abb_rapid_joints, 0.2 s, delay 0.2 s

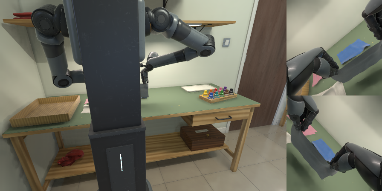R joints -5 71 -36 130 19 -48 53, 443 -247 187, -1 0 -100, 98 22 0, 0, tips 15 41 124, 24 50 125, 6 51 126, -13 48 121. L joints 24 16 -66 106 -7 -88 71, 451 -66 187, 0 0 -100, -100 4 0, 0, tips 15 -39 124, 24 -51 125, 6 -50 126, -13 -48 121. Torso joints 810. Base. Camera -622 3 489, 91 -20 -36, -22 -97 -2
T_ROB_R: MoveAbsJ [-4.9,71.2,-36.0,130.3,18.5,-48.0,52.6], vmax, fine, tool0;
T_ROB_R: g_MoveTo 0.0;
T_ROB_R: Set_thumb [15.2,41.4,124.2];
T_ROB_R: Set_index [23.7,49.5,124.6];
T_ROB_R: Set_middle [5.6,50.9,125.6];
T_ROB_R: Set_ring [-12.6,47.8,120.8];
T_ROB_L: MoveAbsJ [23.6,15.7,-65.6,106.5,-7.1,-87.8,71.2], vmax, fine, tool0;
T_ROB_L: g_MoveTo 0.0;
T_ROB_L: Set_thumb [15.0,-39.1,124.0];
T_ROB_L: Set_index [23.8,-51.1,125.1];
T_ROB_L: Set_middle [5.6,-50.4,125.8];
T_ROB_L: Set_ring [-12.6,-47.6,121.3];
Set_torso [810.0];
Set_base [0.0,0.0,0.0];

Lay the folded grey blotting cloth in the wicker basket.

T_ROB_R: MoveAbsJ [-4.8,71.2,-36.0,130.4,18.5,-48.2,52.6], vmax, fine, tool0;
T_ROB_R: g_MoveTo 0.5;
T_ROB_R: Set_thumb [21.6,75.0,107.9];
T_ROB_R: Set_index [21.8,29.4,115.1];
T_ROB_R: Set_middle [5.6,39.3,119.5];
T_ROB_R: Set_ring [-12.2,48.1,120.5];
T_ROB_L: MoveAbsJ [23.4,16.0,-65.5,106.8,-7.2,-87.8,71.1], vmax, fine, tool0;
T_ROB_L: Set_thumb [21.0,-72.2,107.8];
T_ROB_L: Set_index [21.8,-31.5,116.2];
T_ROB_L: Set_middle [5.6,-38.0,119.0];
T_ROB_L: Set_ring [-12.2,-48.2,121.2];
Set_base [0.0,0.0,10.8];
